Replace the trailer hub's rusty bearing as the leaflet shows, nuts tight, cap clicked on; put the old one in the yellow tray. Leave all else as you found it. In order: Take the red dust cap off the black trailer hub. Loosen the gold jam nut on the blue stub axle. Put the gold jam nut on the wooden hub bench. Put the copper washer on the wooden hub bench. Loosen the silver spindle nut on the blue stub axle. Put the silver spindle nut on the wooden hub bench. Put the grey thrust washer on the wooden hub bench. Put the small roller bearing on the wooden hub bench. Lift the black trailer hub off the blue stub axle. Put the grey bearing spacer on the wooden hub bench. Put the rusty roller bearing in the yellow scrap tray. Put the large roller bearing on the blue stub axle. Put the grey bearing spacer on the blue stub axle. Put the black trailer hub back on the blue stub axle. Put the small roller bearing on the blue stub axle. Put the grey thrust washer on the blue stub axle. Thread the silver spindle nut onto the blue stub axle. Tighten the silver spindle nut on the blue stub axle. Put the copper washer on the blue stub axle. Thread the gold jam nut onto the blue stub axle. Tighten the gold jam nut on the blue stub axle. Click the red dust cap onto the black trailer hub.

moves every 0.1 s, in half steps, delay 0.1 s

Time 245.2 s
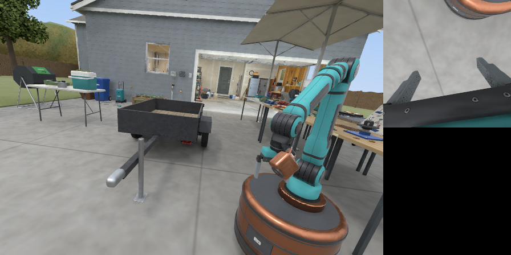C516 R588588391500600500599500488110

B461463500
B459461500
B457459501
B455457501
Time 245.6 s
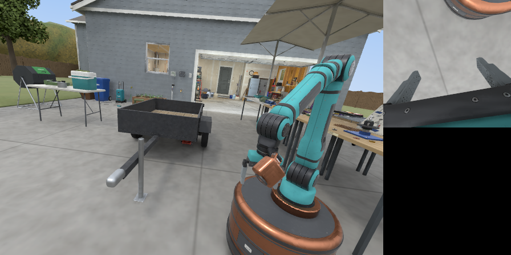C516 R569588379500600500599500488110

B453455500
B451454500
B450452500
B448451500
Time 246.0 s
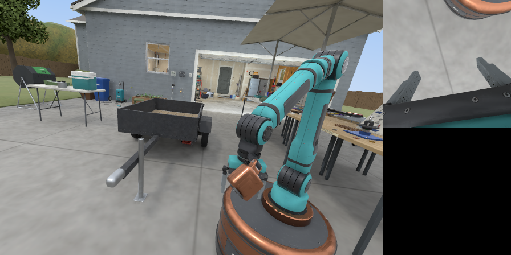C516 R547588364500600500599500488110

B447449500
B446448501
B445447501
B444447501
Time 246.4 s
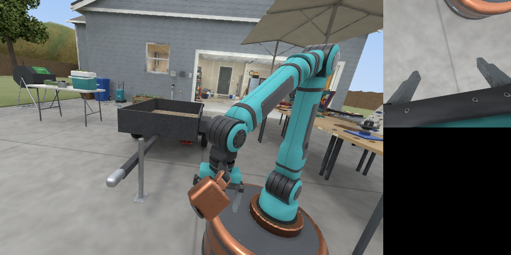C516 R522588347500600500599500488110

B443446500
B442446500
B441445500
B441444501
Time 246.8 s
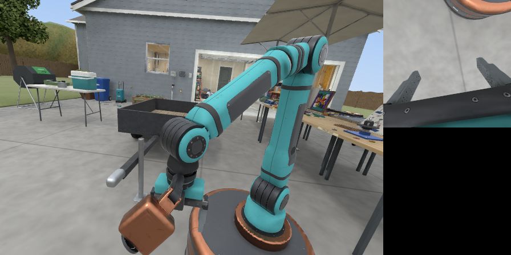C516 R495588329500600500599500488110

B442444501
B442444500
B441444500
B441444500
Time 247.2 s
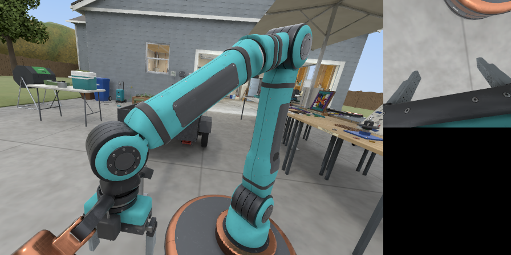C516 R468588310500600500599500488110

B442445501
B442445501
B443446501
B443446500
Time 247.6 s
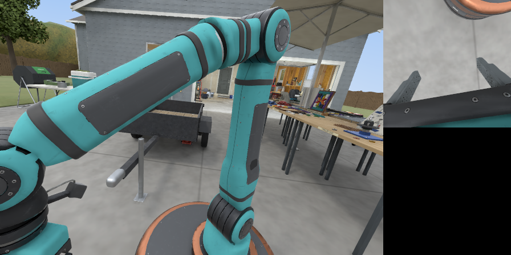C516 R440588292500600500599500488110

B445447500
B445448500
B447450500
B448451500
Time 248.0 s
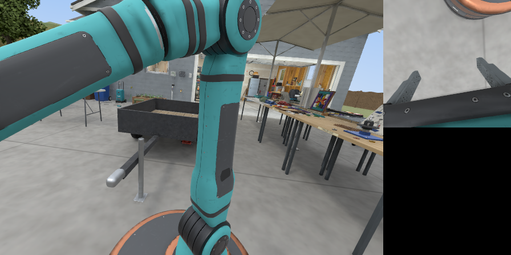C516 R414588274500600500599500488110

B450452501
B451453501
B452455500
B454457500
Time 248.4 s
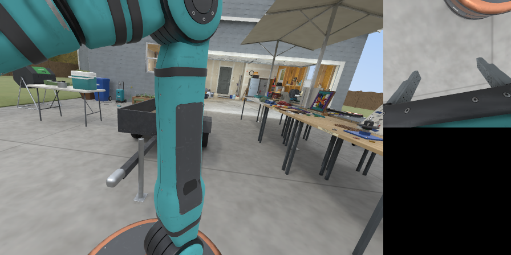C516 R391588258500600500599500488110

B456458500
B458460501
B460462500
B463465500
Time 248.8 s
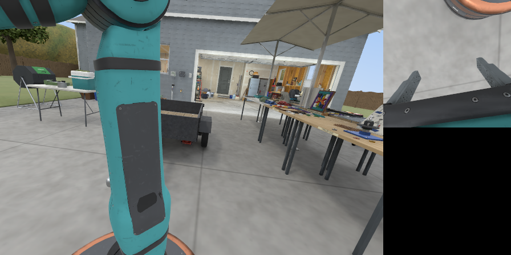C516 R370588244500600500599500489110

B465467500
B467469501
B469471500
B472473500
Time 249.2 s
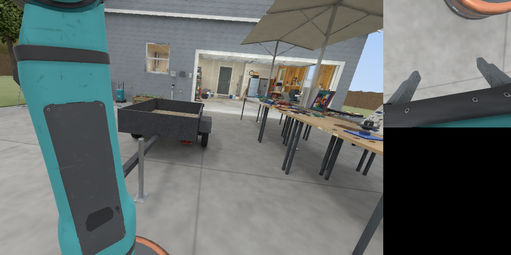C516 R354588233500600500599500489110

B475475500
B478478501
B480481500
B483484500
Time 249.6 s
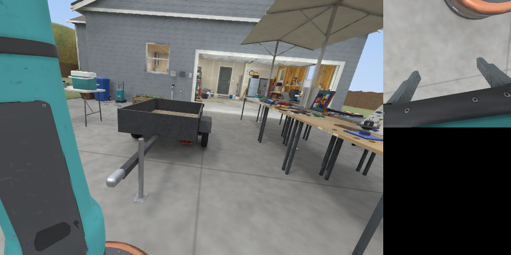C516 R343588225500600500599500489110

B485486500
B488489500
B491492500
B494494500
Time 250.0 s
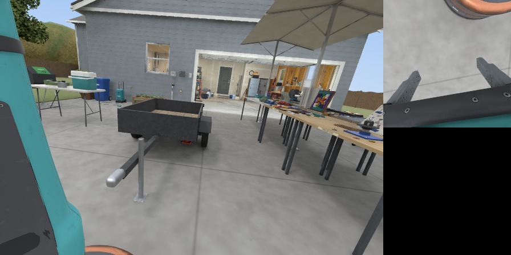C516 R336588221500600500599500489110

hold
B498499500
B497499500
B494497500
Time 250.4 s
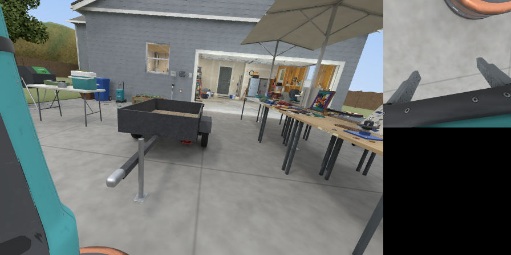C516 R335588220500600500599500489110

R500500500 B491495500
B487494500
B483492500
B480491500
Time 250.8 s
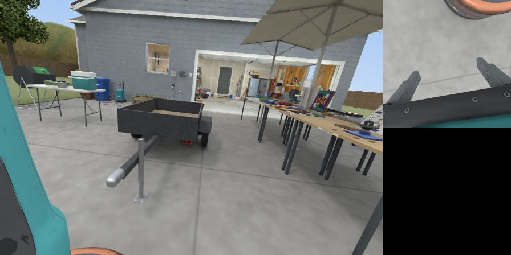C516 R330588218500600500599500489110

B477489500
B474488500
B471486500
B468485500
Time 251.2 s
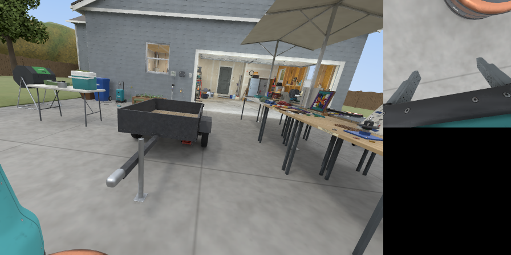C516 R320588215500600500599500489110

B465483500
B461482500
B459481500
B456480500
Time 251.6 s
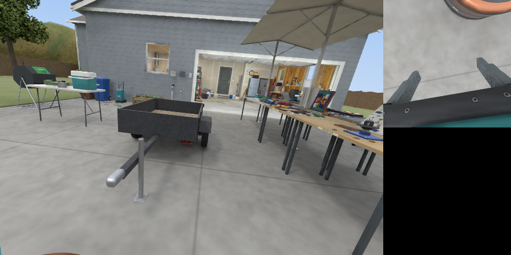C516 R304588211500600500599500489110

B454478500
B451477500
B448475500
B446474500
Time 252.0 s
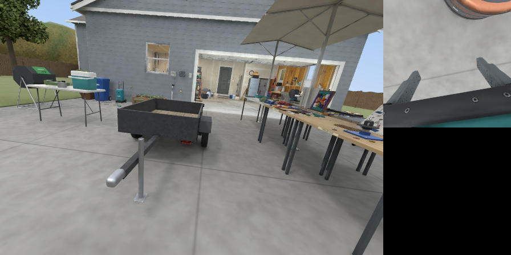C516 R284588205500600500599500489110

B444474500
B442473500
B439472500
B438470500
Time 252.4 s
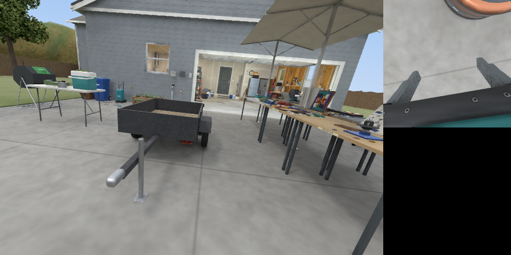C516 R259588198500600500599500489110

B436470500
B435469500
B433469500
B432468500
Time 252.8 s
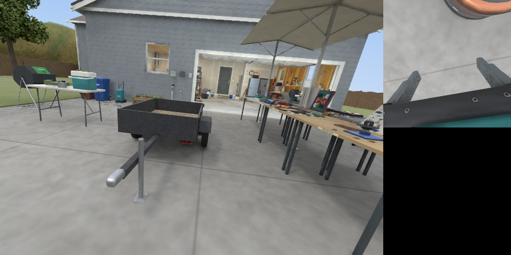C516 R231588190500600500599500489110

B430467500
B429466500
B428466500
B428466501
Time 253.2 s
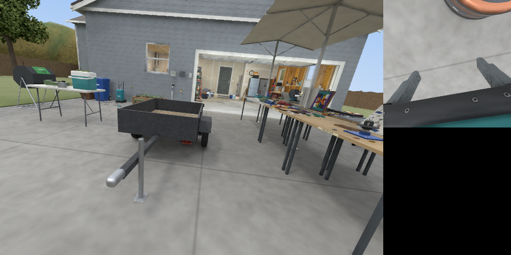C516 R200588181500600500599500489110

B428466501
B427466500
B426466500
B426465500
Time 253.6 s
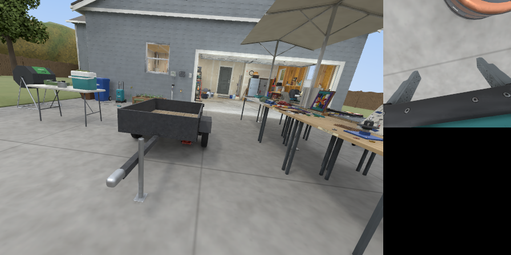C516 R169588172500600500599500489110

B426465500
B427465500
B427466500
B427466500
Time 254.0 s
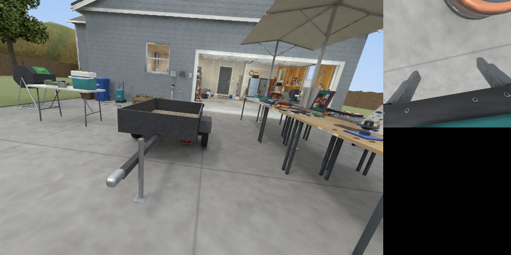C516 R136588163500600500599500489110

B428466500
B429466500
B430467500
B430468500
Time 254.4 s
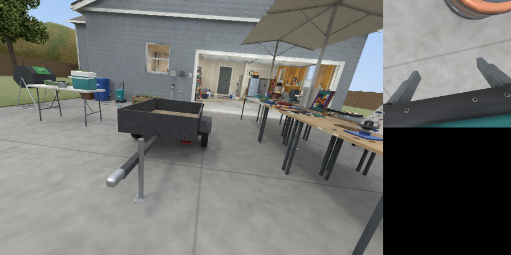C516 R105588154500600500599500489110

B431468500
B433468500
B435469500
B437470500
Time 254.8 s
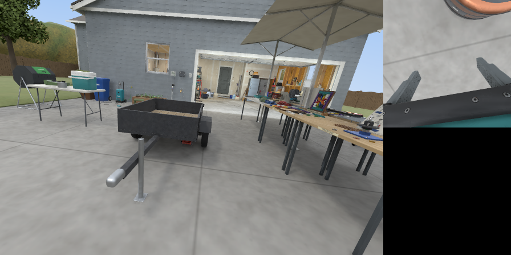C516 R075588145500600500599500489110

B438471500
B440472500
B442473500
B444474500
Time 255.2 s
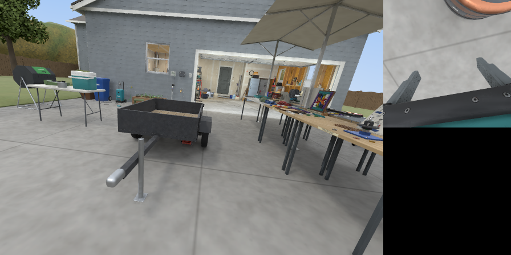C516 R048588137500600500599500489110

B446475500
B449476500
B452477500
B454478500
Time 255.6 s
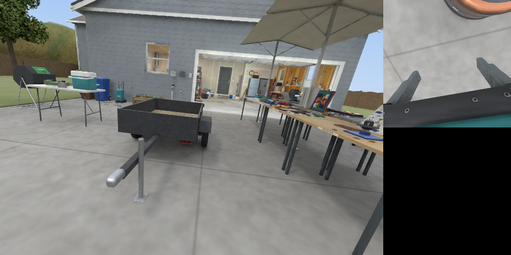C516 R025588131500600500599500489110

B456479500
B459481500
B462482500
B466484500
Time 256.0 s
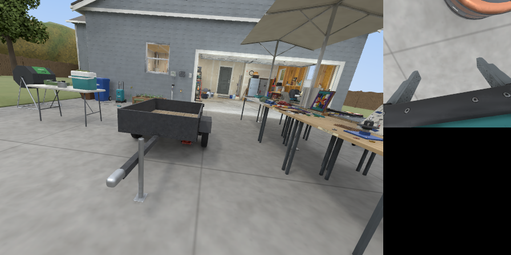C516 R007588125500600500599500489110

B468485500
B471487500
B474488500
B478489500
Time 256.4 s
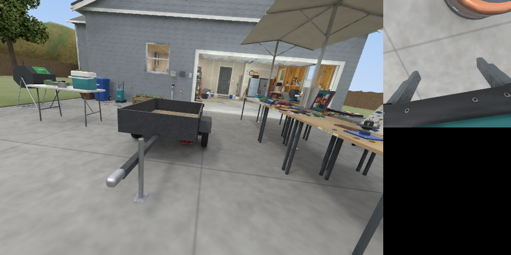C516 R000588122500600500599500489110

B481491500
B484492500
B487494500
B491495500
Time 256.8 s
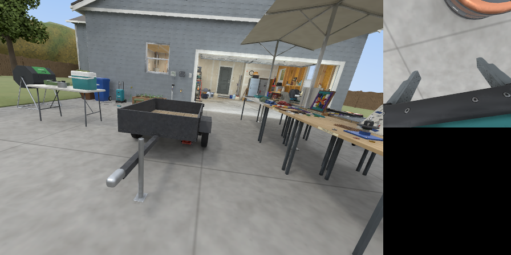C516 R000588119500600500599500489110

B494497500
hold
B498500500
B496499500
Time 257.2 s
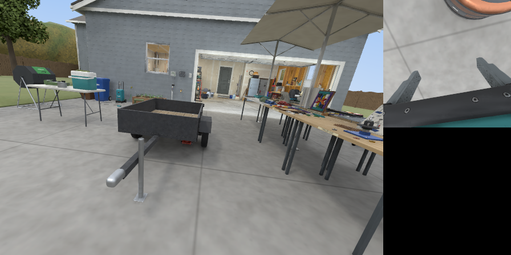C516 R000588118500600500599500489110

B493497500
B489494500
B486493500
B483492500
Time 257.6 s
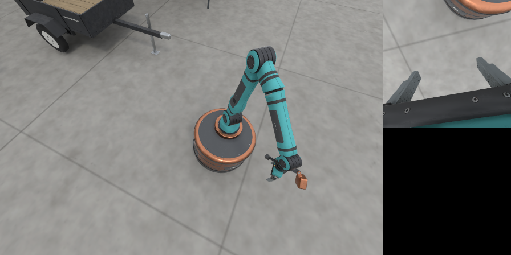C561 R628758309500600500544500590110

B480490500
B476488500
B473487500
B470486500
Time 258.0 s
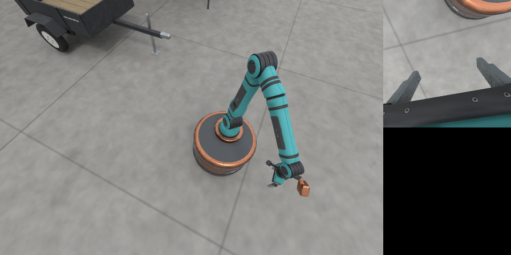C561 R627758299500600500544500590110

B467485500
B463483500
B460482500
B458480500
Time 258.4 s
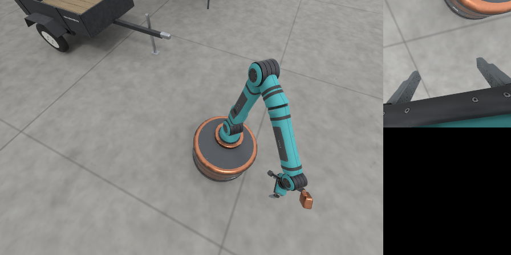C561 R626758284500600500544500590110

B456479500
B453477500
B450476501
B448475501
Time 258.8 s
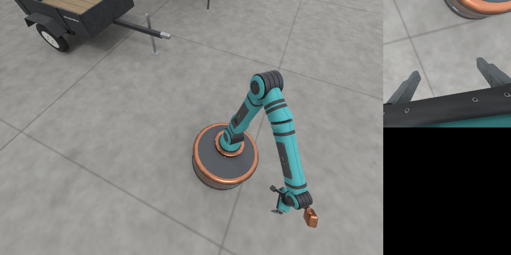C561 R625758263500600500544500590110

B445475500
B443474500
B441472500
B439471500
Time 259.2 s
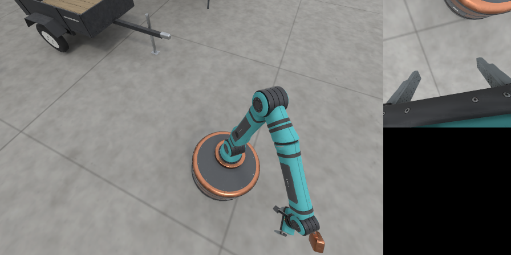C561 R623758238500600500544500590110

B437471500
B436470500
B435469500
B433468500
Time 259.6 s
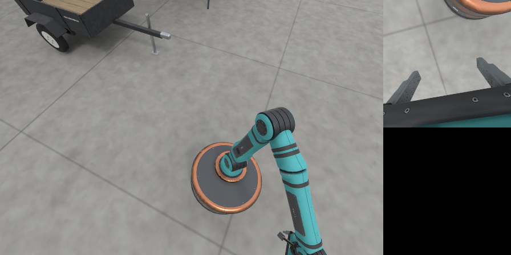C561 R621758210500600500544500590110

B431467500
B430467500
B429467500
B428466500
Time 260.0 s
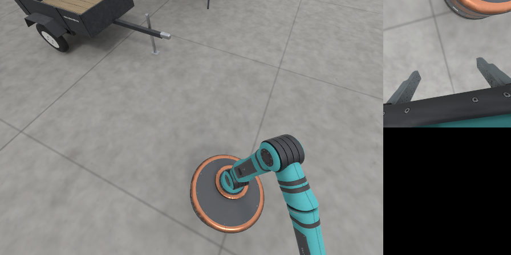C561 R620758178500600500544500590110

B427466500
B427466500
B427466500
B427465500
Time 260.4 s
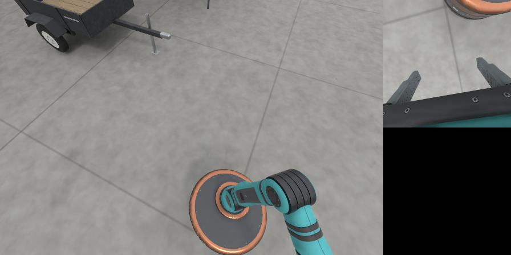C561 R617758145500600500544500590110

B426465500
B426465500
B427465500
B427465500
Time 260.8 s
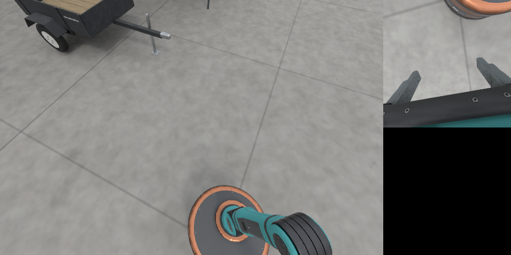C561 R615758112500600500544500590110

B428466500
B428466500
B429467500
B430467501
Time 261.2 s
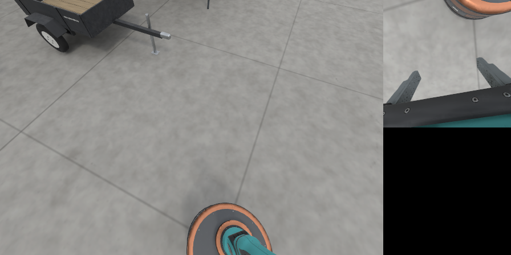C561 R614758079500600500544500590110

B431467501
B432468500
B433469500
B435470500
